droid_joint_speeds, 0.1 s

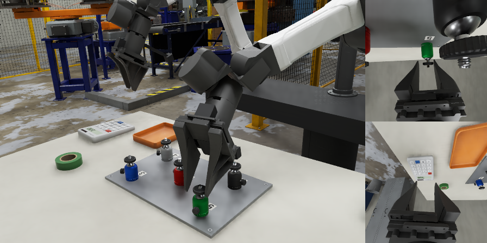R joints -8 25 86 39 89 -1, 521 -363 133, 49 -5 -87, 12 99 1, 44. L joints 25 62 52 22 127 32, 669 107 57, 77 30 -57, -38 93 -2, 36. Camera 973 472 354, -57 -75 -34, -78 62 -5

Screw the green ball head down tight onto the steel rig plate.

[0.00, 0.00, 0.00, 0.00, 0.00, 0.00, 0.42, -0.33, -0.75, 1.60, -1.63, -1.66, -1.60, 0.81]
